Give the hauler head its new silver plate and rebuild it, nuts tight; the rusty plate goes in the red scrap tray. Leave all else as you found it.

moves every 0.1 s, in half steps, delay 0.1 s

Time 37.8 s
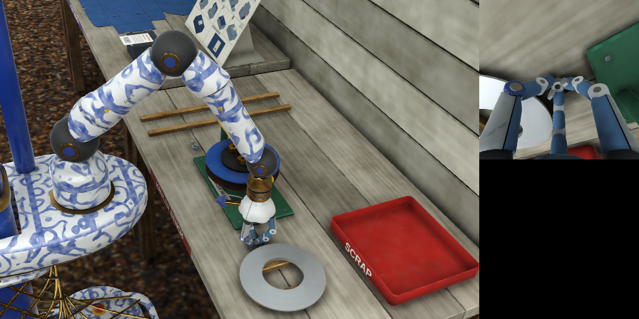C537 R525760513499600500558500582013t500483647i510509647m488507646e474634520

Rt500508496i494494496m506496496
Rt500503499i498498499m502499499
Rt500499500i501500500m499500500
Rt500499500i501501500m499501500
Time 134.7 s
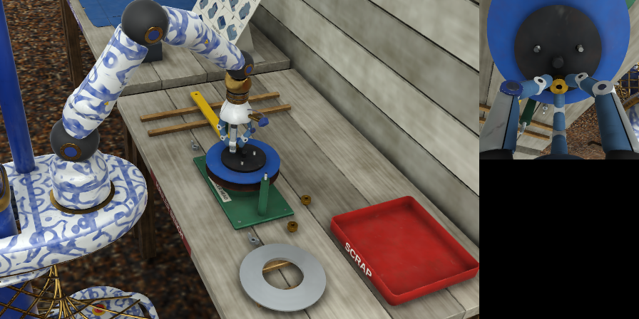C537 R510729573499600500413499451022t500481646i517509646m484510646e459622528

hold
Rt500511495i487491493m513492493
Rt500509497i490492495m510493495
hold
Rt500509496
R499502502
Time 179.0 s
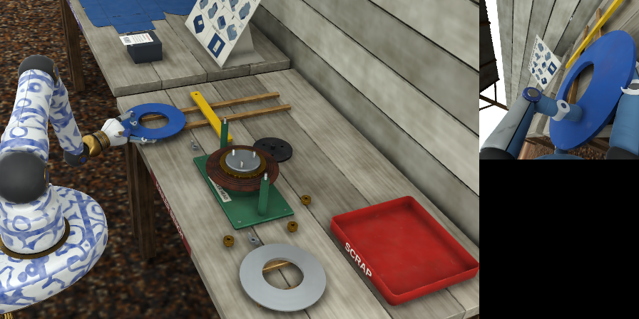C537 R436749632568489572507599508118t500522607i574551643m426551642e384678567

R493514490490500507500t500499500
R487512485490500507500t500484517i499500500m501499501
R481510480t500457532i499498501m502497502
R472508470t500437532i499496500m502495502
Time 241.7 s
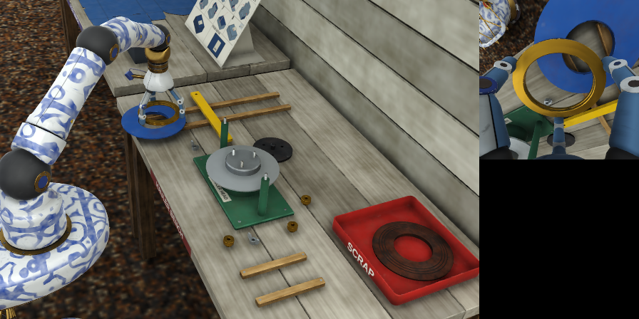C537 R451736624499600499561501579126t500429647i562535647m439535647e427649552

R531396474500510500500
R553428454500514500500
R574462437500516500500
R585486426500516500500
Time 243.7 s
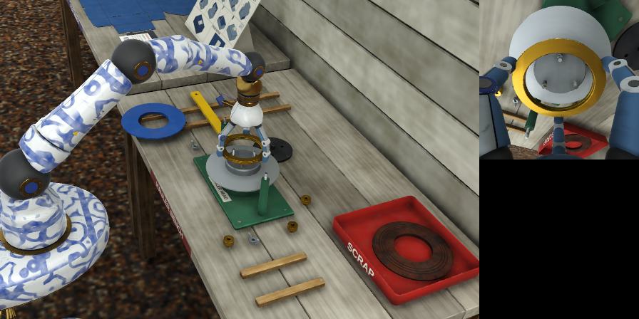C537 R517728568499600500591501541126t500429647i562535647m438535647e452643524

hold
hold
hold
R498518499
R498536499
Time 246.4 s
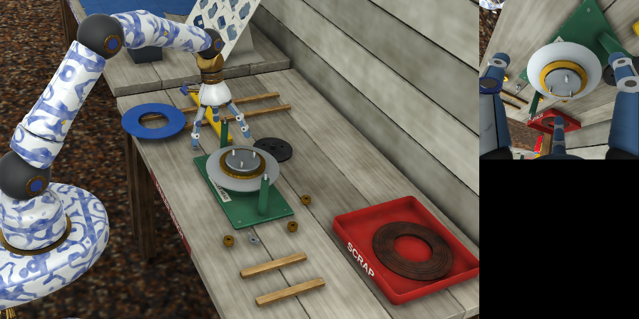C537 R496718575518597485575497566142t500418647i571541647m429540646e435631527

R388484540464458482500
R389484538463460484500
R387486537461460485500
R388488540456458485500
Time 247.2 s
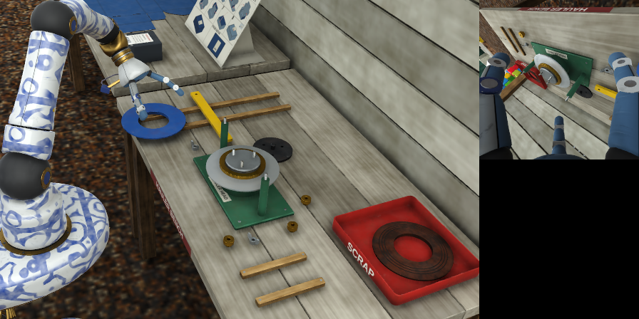C537 R450713591561568460521535591142t500418647i571541647m429541646e406632543

R407526546449434471500
R420530543452434470500
R430534539455436469500
R436536535458436466500
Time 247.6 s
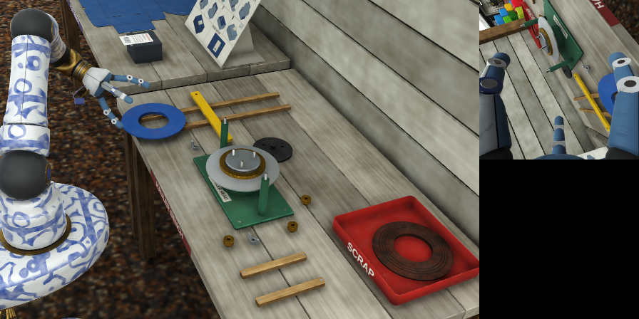C537 R432718601589539477490566575142t500418647i571541647m429541646e390641553

R445538530462436468500
R454540525463434470500
R465544520462434472500
R474546515461434474500
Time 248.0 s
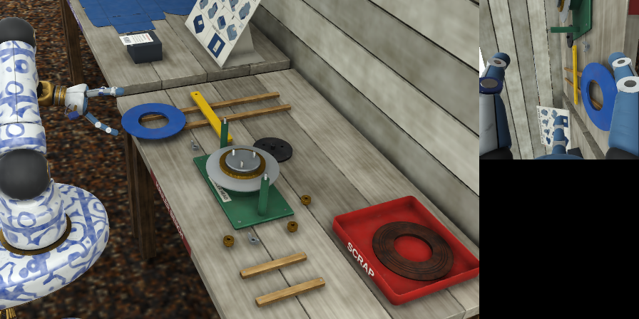C537 R421725609598515515480587545142t500418647i571541647m429541646e378648556

R485548509461434474500
R494550504461432474500
R500548500464436473500
R500544500469442475500
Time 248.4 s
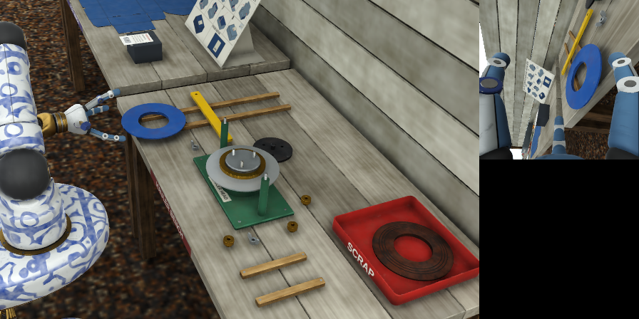C537 R418737612579507561488599505142t500418647i571541647m429541646e371653557

R500528500480464485500
hold
hold
hold
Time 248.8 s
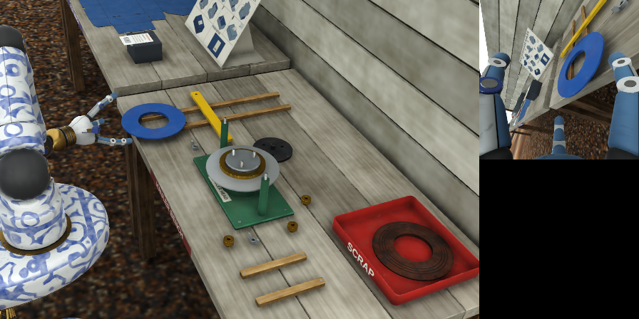C537 R418740612569508572495600494142t500418647i571541647m429541646e371655558

hold
R523528523504500495500
R545554546509500491500
R553554554510500491500
R547534547510498491500
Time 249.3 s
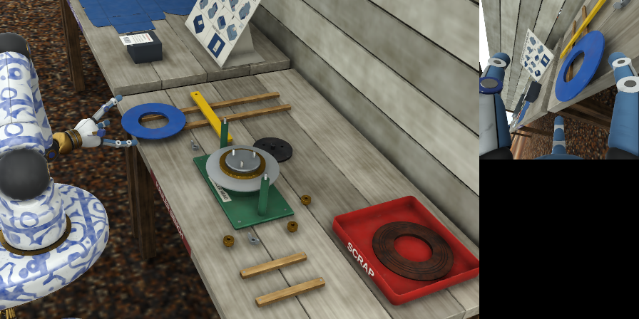C537 R422746617569503572498600497142t500418647i571541647m429541646e372663562

R538518537507498494500
R530508531
R524500524501500498500
R522500520
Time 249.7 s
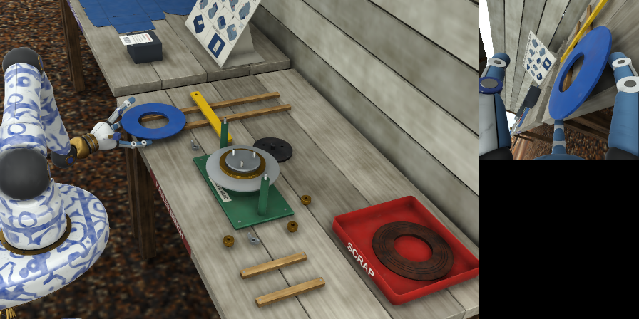C537 R430751626569497572502600503142t500418647i571541647m429541646e376673567

R521500522
R521500522
R522500520
R518500519503500499500
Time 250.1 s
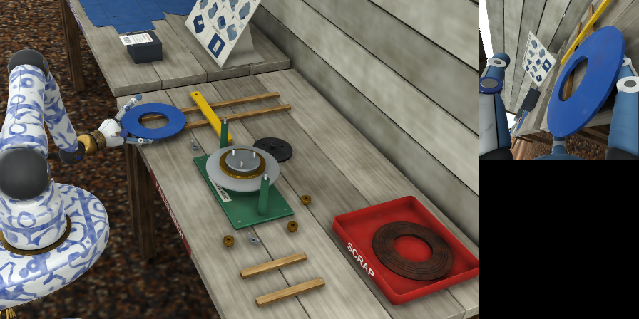C537 R435751630569496572503600503142t500418647i571541647m429541646e378675568

R512498512
hold
Ri499499501
Rm501499501
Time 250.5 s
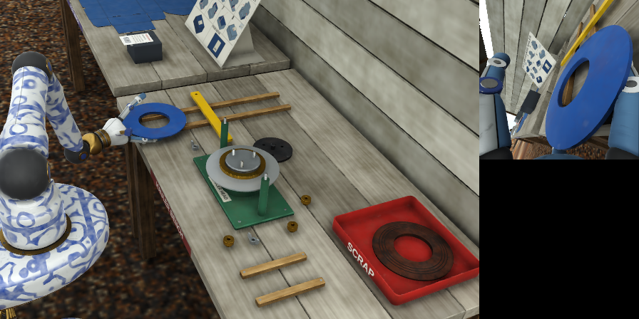C537 R437751633569495572503600504142t500418647i572542646m428542646e380677568

Rt500506500i498499501
Rt500512502
Rt500535506m502498501
Rt500547504i499499500
Rt500549497
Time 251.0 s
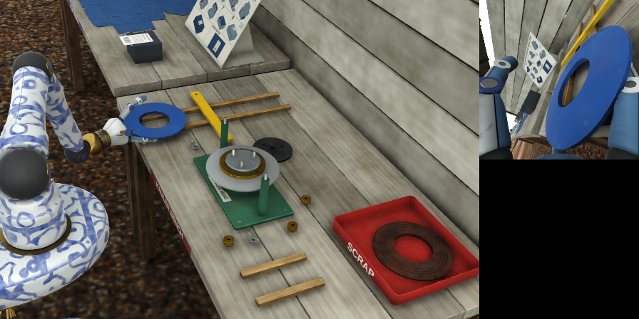C537 R437751633569494572504600504139t500434650i571542646m428542646e380677568

Rt500550485m500498501
Rt500546475i500499500
Rt500540467i501499500
Rt500527464
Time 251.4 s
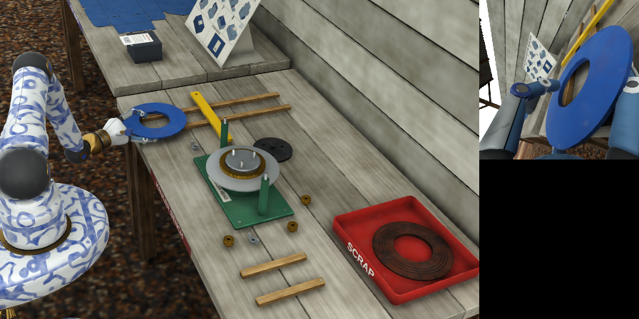C537 R437751633569494572504600504100t500508633i571542646m428543646e380677568

hold
Rt500514462
Rt500515459
hold
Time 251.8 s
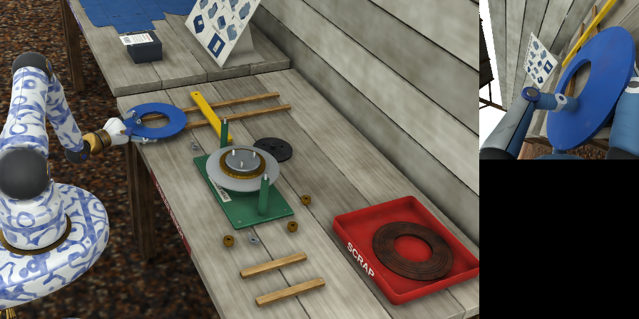C537 R437750633569493572505600505112t500520616i573545645m427546645e380677568

hold
Rt500513465i498493502m502492503
R500506500496500505500t500513466i498493503
Rt500513467
R501504498
R499496497502500501500i496492503
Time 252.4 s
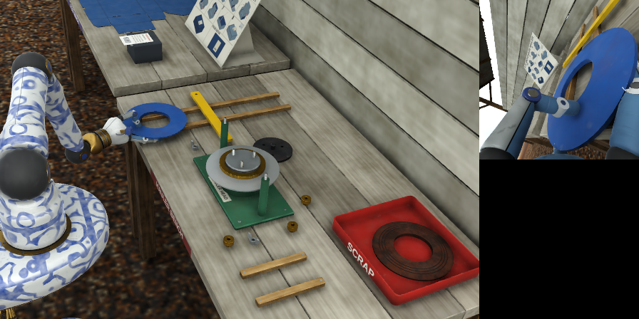C537 R437750633569493572505600505115t500521613i574547644m427547644e379677568

R496486494507500494500
R494478493511500490500
R492470492514500489500
R492454492517500486500
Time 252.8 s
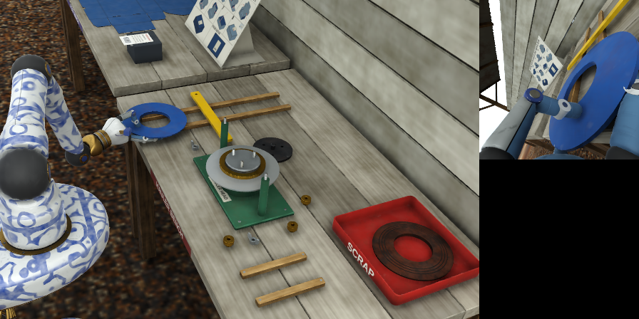C537 R437747632568483571512599512120t500525609i573552642m426551643e378680569

R492434492521500483500
R497412492519500482500
R506386492515502485500
R520382480512504488500
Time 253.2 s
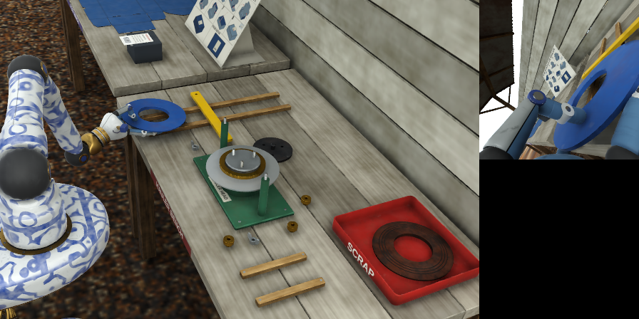C537 R436733631565469569521595522131t500528604i574562638m425560639e376673567

R534392467510508491500
R545406457507510494500
R552414451505512493500
R561428442505514493500
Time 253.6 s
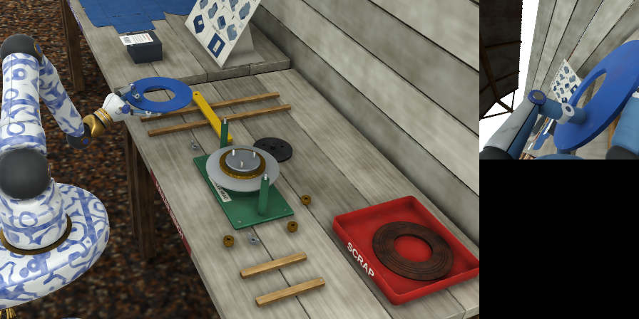C537 R442715625568466566524594524131t500528604i574562638m425560639e377661562

R568440436506516496500
R572460431506516496500
R574474428504518495500
R576488427504520495500
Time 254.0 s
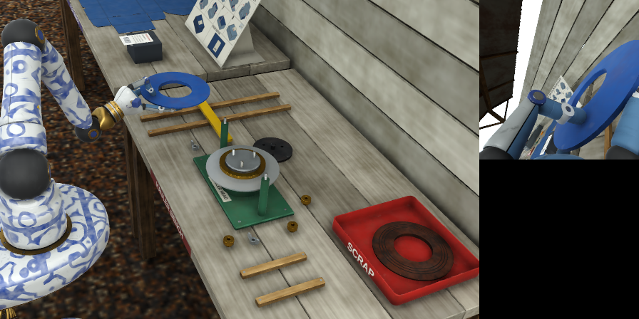C537 R456704612574466558527594521131t500528604i575562638m425560639e382650558

R576490427505520493500
R576494427505520493500
R577492425504520495500
R577494425502518495500
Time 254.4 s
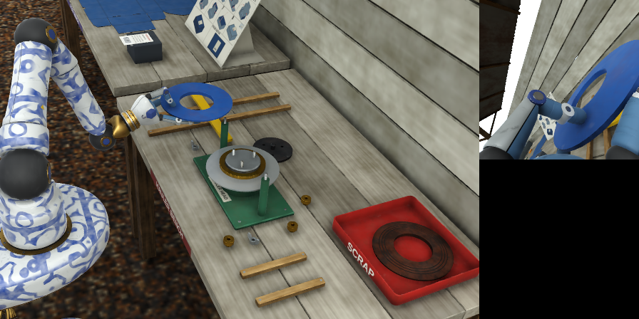C537 R472703596581465548530594517131t500528604i575562638m425560639e390650559

R577494425502518495500
R576494427502520495500
R576492427504520495500
R570492431502518495500
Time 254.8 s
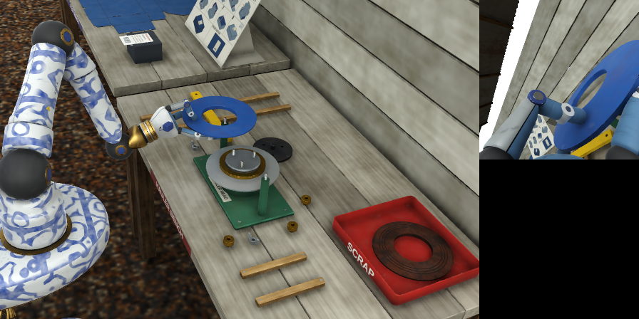C537 R489703580586465537532594513131t500528604i575562638m425560639e399651560

R563492438502516495500
R546492455502512495500
R533492469502508495500
R516492483
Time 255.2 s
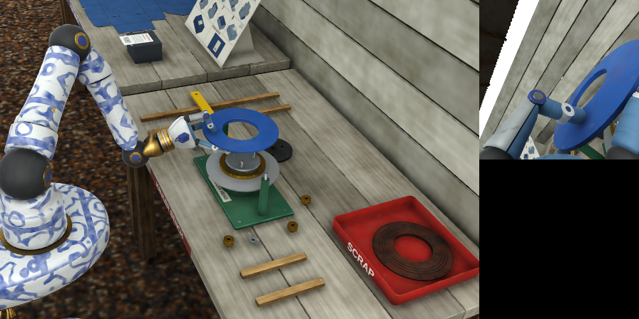C537 R502703567590465527533594509131t500528604i575562637m425560639e408653560

hold
hold
hold
R500492500503502493500
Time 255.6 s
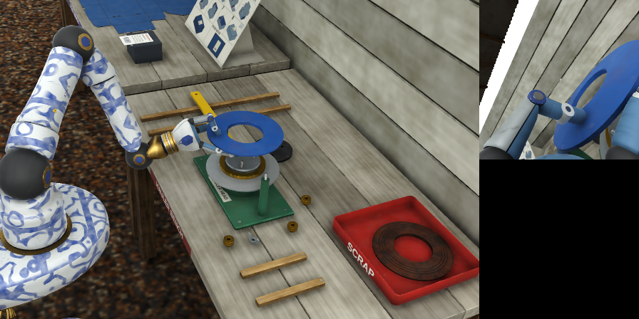C537 R504703565590465526533594509132t500528604i575562638m425560639e410654560

hold
R504512502502500496500
R510550502498500505500
R514572504495500511500
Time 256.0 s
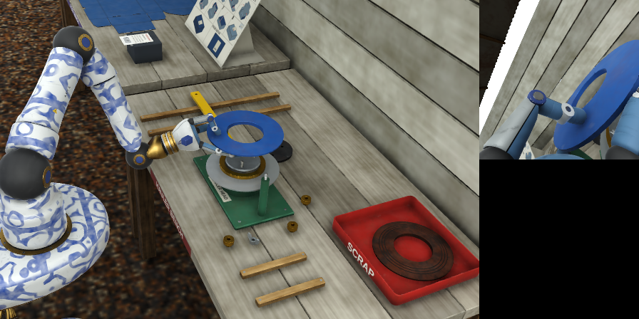C537 R504705565590465525534594510131t500528604i575561638m425560639e410655561

R509566504499500508500
R504546500501500503500
R501528498
R498516499
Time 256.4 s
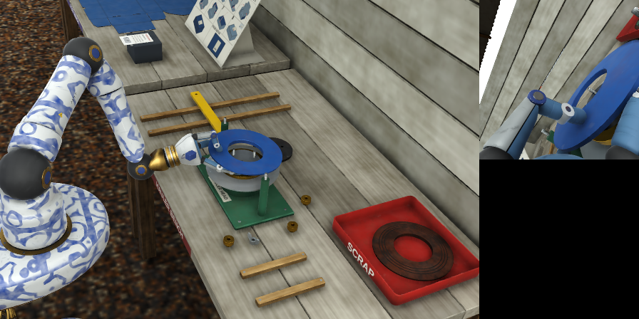C537 R506721566593474525525597507132t500528604i575562637m425560639e414664564

R495510498
R493510497500500496500
R493510495
R495512496500500500500
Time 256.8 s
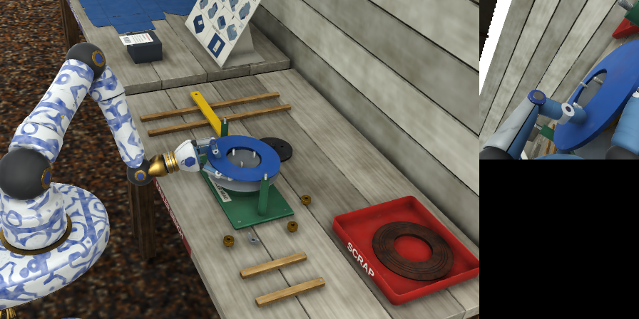C537 R506724566593475526524597507131t500528604i575562638m425560639e415667565

R497514497498500504500
R499514497498500510500
R501514498495500515500
R501512498495500515500
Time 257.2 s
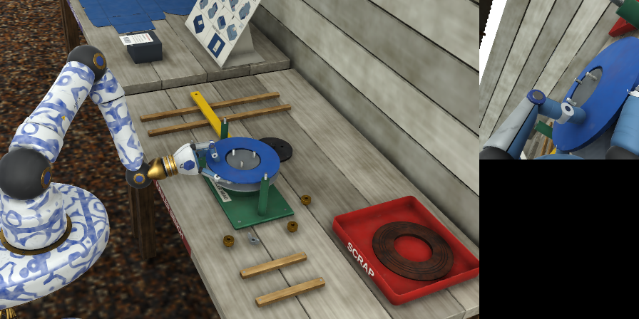C537 R505728565594478526522597506127t500527604i574557640m425556641e415668566

hold
hold
hold
R498506499500500511500t500507481i495494504m505494504
